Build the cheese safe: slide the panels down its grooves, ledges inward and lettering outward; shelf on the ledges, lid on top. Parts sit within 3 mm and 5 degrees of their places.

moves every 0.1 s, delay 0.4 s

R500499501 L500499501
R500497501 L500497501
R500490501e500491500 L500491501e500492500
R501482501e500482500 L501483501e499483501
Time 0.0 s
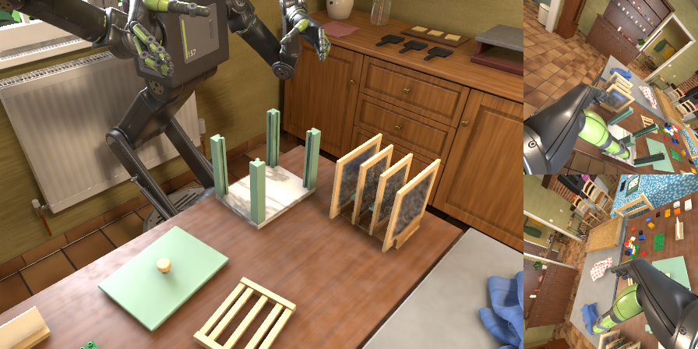C537 R464552415588522458452544424096t515488623i521606624m504606625r487607622l472604602e363543471 L526599531462531413408488536096t515512623i521394624m504394625r487393622l472396602e520648619

R501475501e500477500 L501476501e501477500
R501474501e501477501 L500474501e504476498
R500475501e500478501 L500475501e503477498
R500477501e500479500 L500478501e501479499
R500479501e500480500 L500479501e500480500
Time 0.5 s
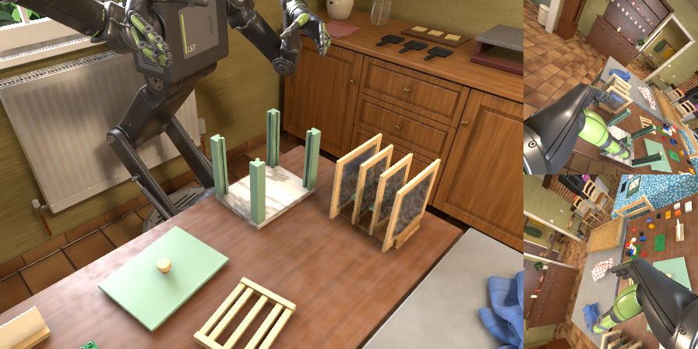C537 R464547415588522458452544424096t515488623i521606624m504606625r487607622l472604602e363539471 L526593531462532413408488536096t515512623i521394624m504394625r487393622l472396602e521644619

R500480501e500480500 L500480501e499480500
R500480502e500480500 L500480501e498481501
R500483502e499482499 L500484501e495483503
R500490501e499488498 L500491501e494490504
hold
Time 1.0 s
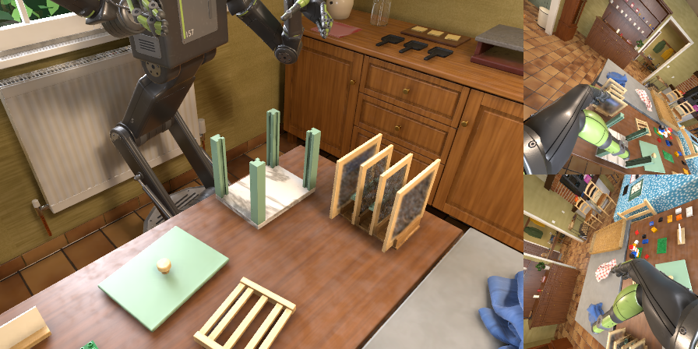C537 R465534415588522458452544424096t515488623i521606624m504606625r487607622l472604602e363527471 L526580531462532413408488536096t515512623i521394624m504394625r487393622l472396602e522632618

hold
hold
hold
hold
B503497500
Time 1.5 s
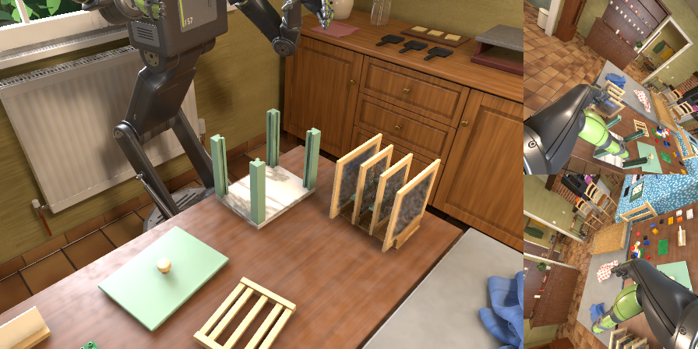C537 R465529415588522458452544424096t515488623i521606624m504606625r487607622l472604602e363519470 L526576531462532413408488536096t515512623i521394624m504394625r487393622l472396602e520625619

B510489500
B519479500
B527470500
B534463500
R501503494 B539457500
B541454500
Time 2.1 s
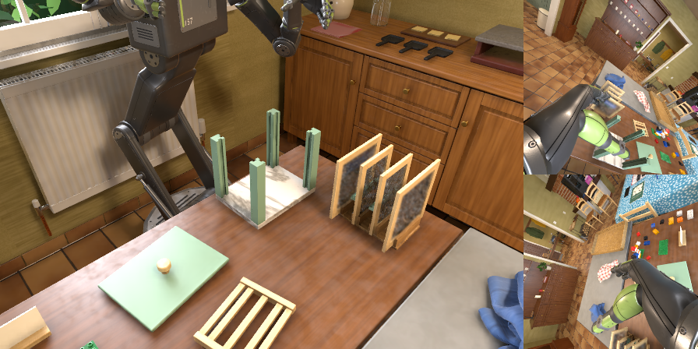C537 R465528414588522457452543423096t515488623i521606624m504606625r487607622l472604602e363519468 L526575530462531413408488536096t515512623i521394624m504394625r487393622l472396602e521625617

B542454500
B540456500
B536459500
B531465500
B525473500
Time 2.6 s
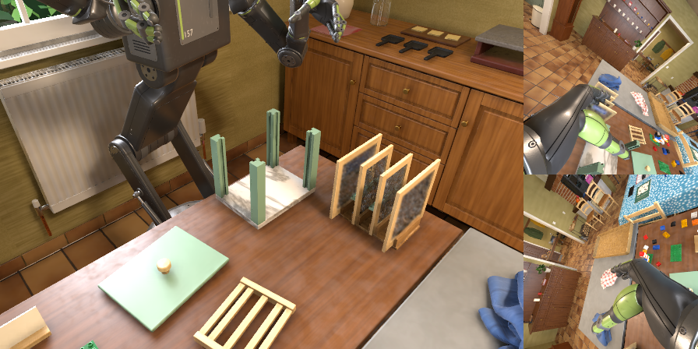C537 R469529385588522458452544424096t515488623i521606624m504606625r487607622l472604602e367519441 L531575501462532413408488536096t515512623i521394624m504394625r487393622l472396602e524625589

B516482500
B507492500
hold
hold
hold
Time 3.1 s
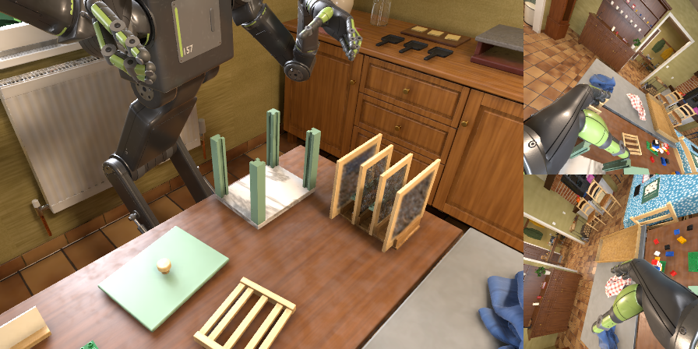C537 R472529357588522458452544424096t515488623i521606624m504606625r487607622l472604602e370519413 L534575472462532413408488536096t515512623i521394624m504394625r487393622l472396602e528625562

hold
hold
hold
hold
hold
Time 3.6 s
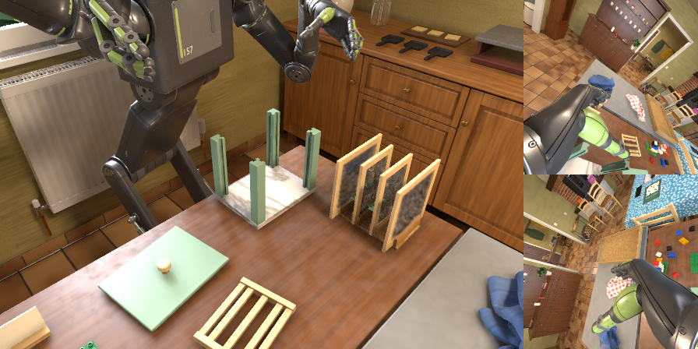C537 R473528357588522457452543423096t515488623i521606624m504606625r487607622l472604602e371519411 L534575472462531413407488536096t515512623i521394624m504394625r487393622l472396602e528625560

L502502500501501498500t500497501i500503501m500503500r500504500l500502501
L506506495504502496500t500489501i500512501m500512500r500512500l500509505
R500499501 L511510490506503494500t500488501m500512500r500512500
L514515485508505492500t500487500i500512500m500512500r500512500
L518518482511506490500t500489500i500510500m500512500r500512500l501511503
